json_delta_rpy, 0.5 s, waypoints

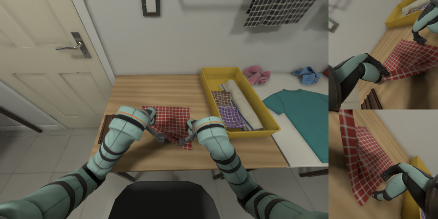R 368 -112 59, -10 -1 -99, 99 7 -10, 43, tips 13 11 104, 18 67 105, 4 67 105. L 383 49 128, 4 0 -100, -98 21 -4, 0, tips 11 -44 100, 17 -39 103, 5 -48 106. Base. Head 0 46. Camera 142 0 550, 59 0 -81, 0 -100 0

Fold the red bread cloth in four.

{"right": {"position": {"x": -2.2, "y": -1.3, "z": 0.5}, "rotation": {"roll": -0.1, "pitch": 0.5, "yaw": 0.0}, "grip": 0.53, "thumb": {"thumb_x": -0.1, "thumb_y": 0.6, "thumb_z": 0.0}, "index": {"index_x": -0.1, "index_y": -0.2, "index_z": 0.0}, "middle": {"middle_x": 0.0, "middle_y": -0.3, "middle_z": 0.0}}, "left": {"position": {"x": 2.7, "y": 0.8, "z": -9.5}, "rotation": {"roll": 0.1, "pitch": 0.9, "yaw": 0.4}, "thumb": {"thumb_x": 5.5, "thumb_y": -19.6, "thumb_z": -12.7}, "index": {"index_x": -0.8, "index_y": 14.0, "index_z": -8.6}, "middle": {"middle_x": -0.9, "middle_y": 12.8, "middle_z": -6.9}}, "base": {"forward": -0.2, "left": 0.0, "turn_left": 0.0}, "head": {"pan": 0.0, "tilt": -0.3}}
